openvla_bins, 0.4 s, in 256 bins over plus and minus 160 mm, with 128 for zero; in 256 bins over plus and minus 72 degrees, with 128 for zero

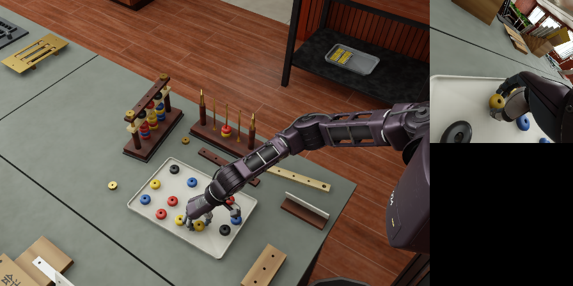R -46 240 1173, 1 66 75, -97 18 -14, 29, tips 12 18 105, 20 60 106, 5 60 106, -8 34 55, -18 32 50. Base. Camera 1061, -1 -66 -75

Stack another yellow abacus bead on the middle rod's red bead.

128 129 129 128 128 128 38 129 136 126 127 125 127 128 125 126 128 128 126 129 129 127 128 128 128
